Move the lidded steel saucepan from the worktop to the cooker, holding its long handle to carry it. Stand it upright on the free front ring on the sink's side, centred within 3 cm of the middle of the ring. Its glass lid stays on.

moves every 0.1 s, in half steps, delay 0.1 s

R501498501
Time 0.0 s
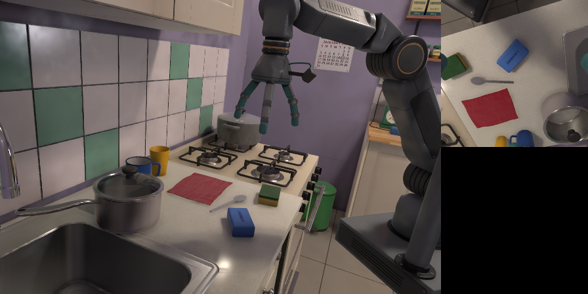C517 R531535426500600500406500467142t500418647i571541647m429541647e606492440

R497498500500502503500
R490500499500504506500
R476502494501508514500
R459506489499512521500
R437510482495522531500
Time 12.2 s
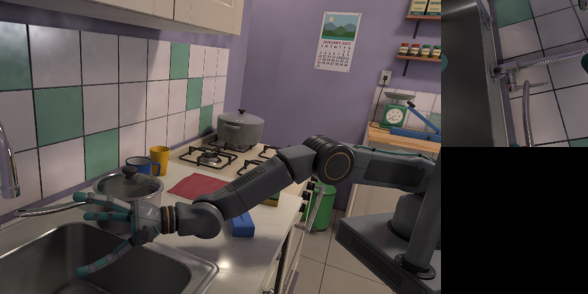C517 R441590384404503471477429567142t500418647i571541647m429541646e570554423

R466500531500504500500
R466500531
R468500528
R474500525499502501500
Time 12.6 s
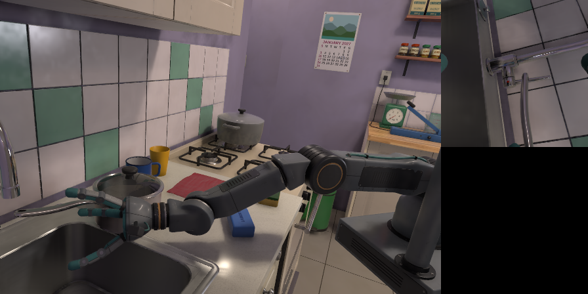C517 R435590388404503473479429567142t500418647i571541647m429541646e568561425

R481498521
R489496515
R497490509500500503500
R502484504499500504500
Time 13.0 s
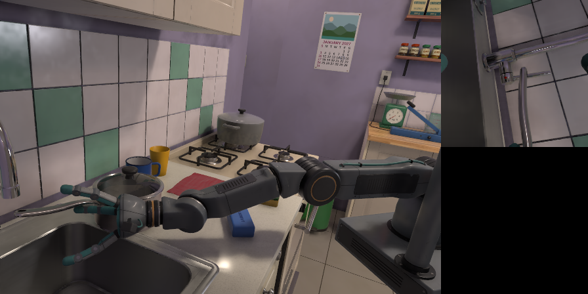C517 R432590391404503473479430568142t500418647i571541647m429541646e567570427

R503482503499500507500
R504480501
R504480501499500507500
hold
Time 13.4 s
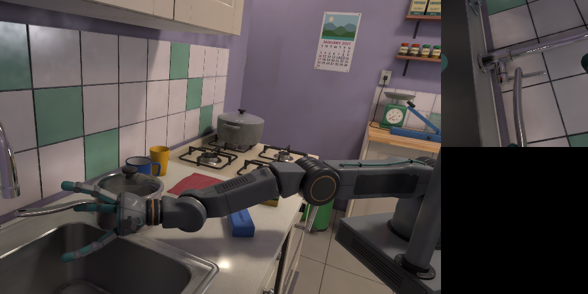C517 R432589391404500474481430569142t500418647i571541647m427539646e567570427

Rm503503501
Rm504503501
Rm505504501
Rm506504501
Rm506505501
R504494501m506504501
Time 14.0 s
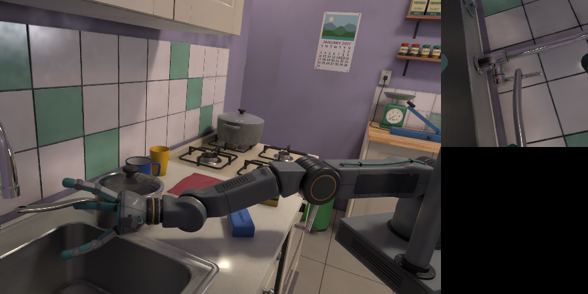C517 R432587391404498473482430569142t500418647i571541647m427539646e567570427

R507492498m506504501
R511492494
R518490489
R525492485
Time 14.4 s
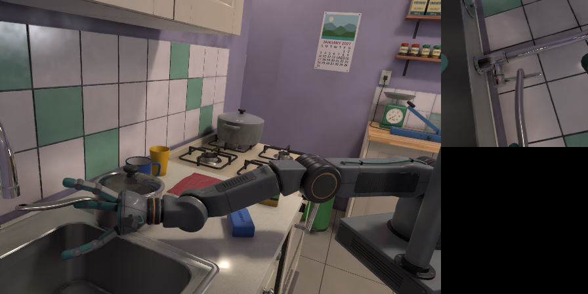C517 R433587391404498473482430569142t500418647i571541647m429541646e567568427

R530494482
R539494479
R544496476
R549496474
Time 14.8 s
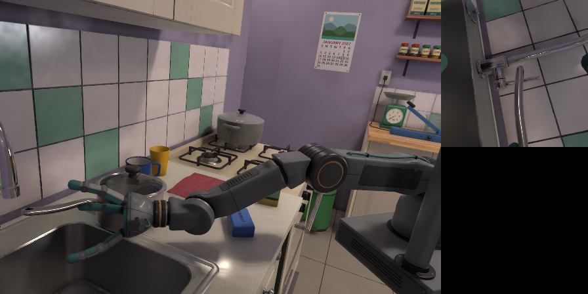C517 R437587387404498473482430569142t500418647i571541647m430541647e568560425

R550496476m503504501
R552496477
R552496480
R552496483m503504500
